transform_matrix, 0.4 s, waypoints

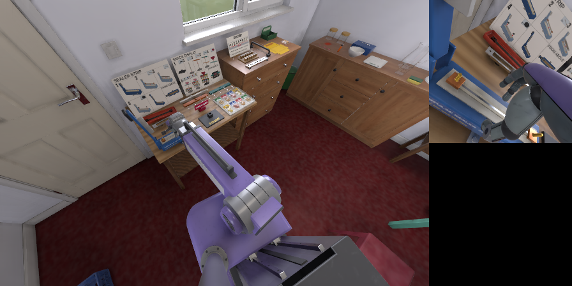R 651 138 87, 0 -1 -100, 98 22 0, 56, tips 19 8 121, 20 92 121, 4 67 118, -8 32 78, -18 32 71. Base. Camera 19 142 831, 49 -23 -84, -43 -90 0
matrix: -0.220 0.975 0.001 0.651 0.975 0.220 -0.012 0.138 -0.012 -0.002 -1.000 0.087; gripper: 0.056; thumb: 0.019 0.008 0.121; index: 0.020 0.092 0.121; middle: 0.004 0.067 0.118; ring: -0.008 0.032 0.078; little: -0.018 0.032 0.071
base: 0.000 0.000 0.000

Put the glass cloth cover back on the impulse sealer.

matrix: -0.225 0.974 0.000 0.651 0.974 0.225 -0.015 0.138 -0.015 -0.004 -1.000 0.087; gripper: 0.093; thumb: 0.016 -0.010 0.122; index: 0.024 0.103 0.119; middle: 0.006 0.105 0.122
base: 0.000 -0.001 0.000
